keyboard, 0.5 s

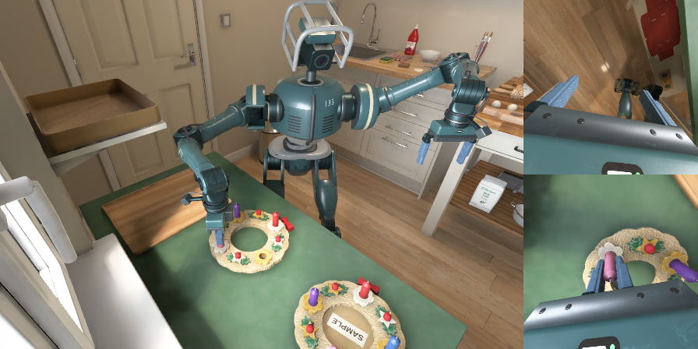R -127 641 585, 0 100 0, -4 0 100, 19. L 536 469 732, 0 100 0, -100 0 -1, 110. Base. Camera 705, 0 58 82, 100 1 0

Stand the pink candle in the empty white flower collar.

R> f12 x8
